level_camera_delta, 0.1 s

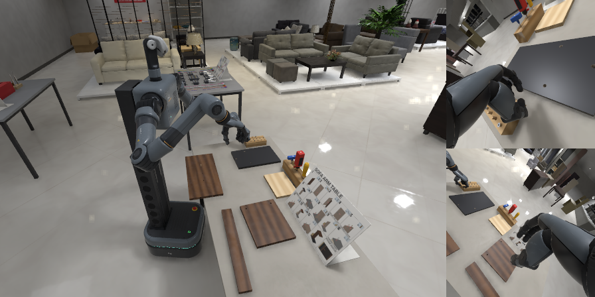R 38 544 883, 1 100 1, 86 -1 51, 41, tips 17 18 123, 26 76 124, 6 75 124, -15 76 121. L 159 1000 1601, 0 100 -3, -92 1 39, 6, tips 18 -31 108, 25 -62 109, 6 -44 75, -13 -40 66. Base. Camera 1799, -1 56 83, 100 1 0

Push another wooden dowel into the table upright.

R500500500500500500501t500500500i500500500r500500500 L541498530502482501501t500500500i500500500m500500500r500500500 B500500500
